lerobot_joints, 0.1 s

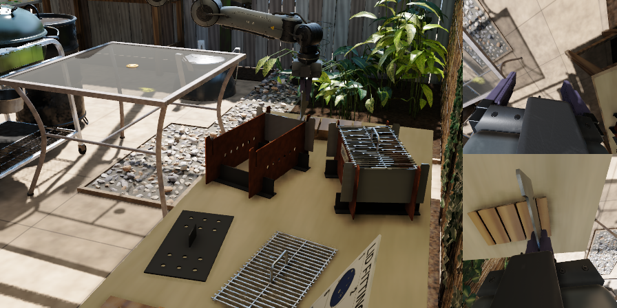R joints 5 -1 36 81 38 -83 61, 349 -489 130, 0 0 -100, -71 70 0, 7. L joints 7 -2 -18 99 0 -107 18, 450 111 277, 0 0 -100, 0 -100 0, 94. Torso joints 678. Base. Camera -711 -1831 661, 46 79 -40, 87 -50 0
{"right_j1.pos": 5.5, "right_j2.pos": -1.2, "right_j3.pos": 35.5, "right_j4.pos": 80.9, "right_j5.pos": 38.3, "right_j6.pos": -83.3, "right_j7.pos": 61.3, "right_grip.pos": 8, "left_j1.pos": 7.4, "left_j2.pos": -2.4, "left_j3.pos": -18.2, "left_j4.pos": 99.2, "left_j5.pos": 0.3, "left_j6.pos": -107.0, "left_j7.pos": 18.1, "left_grip.pos": 100, "t1.pos": 678.2, "forward.pos": 0.0, "left.pos": 0.0, "turn_left.pos": 0.0}

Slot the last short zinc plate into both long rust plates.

{"right_j1.pos": 3.0, "right_j2.pos": -1.0, "right_j3.pos": 36.4, "right_j4.pos": 85.2, "right_j5.pos": 36.6, "right_j6.pos": -85.8, "right_j7.pos": 60.0, "right_grip.pos": 0, "left_j1.pos": 7.5, "left_j2.pos": -2.4, "left_j3.pos": -18.3, "left_j4.pos": 99.2, "left_j5.pos": 0.3, "left_j6.pos": -107.0, "left_j7.pos": 18.1, "left_grip.pos": 100, "t1.pos": 678.0, "forward.pos": -0.2, "left.pos": -0.1, "turn_left.pos": 0.0}
